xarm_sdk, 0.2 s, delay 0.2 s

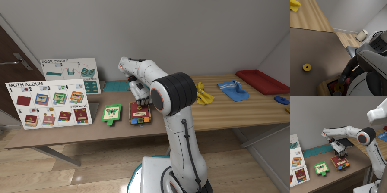R 494 198 56, 1 1 -100, -69 -73 -1, 7, tips 24 46 154, 25 87 155, 9 62 94, -14 58 84, -30 58 76. Base. Camera 23 163 594, 71 4 -70, 6 -100 0
arm.set_servo_cartesian([494.2, 197.9, 55.7, -179.2, -0.1, -43.3])
arm.set_gripper_position(43)
arm.move_thumb(24.0, 46.3, 153.8)
arm.move_index(25.1, 87.4, 155.0)
arm.move_middle(9.1, 61.7, 94.5)
arm.move_ring(-13.5, 58.0, 84.4)
arm.move_little(-30.0, 57.8, 76.3)
base.move(0.0, 0.0, 0.0)

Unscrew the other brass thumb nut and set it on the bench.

arm.set_servo_cartesian([493.5, 193.4, 57.1, -180.2, -0.7, 8.4])
arm.set_gripper_position(0)
arm.move_thumb(25.0, 55.6, 149.9)
arm.move_index(26.1, 80.2, 152.2)
arm.move_middle(9.1, 62.3, 90.3)
arm.move_ring(-14.3, 59.2, 80.2)
arm.move_little(-30.4, 59.4, 71.8)
base.move(0.2, 0.0, 0.0)
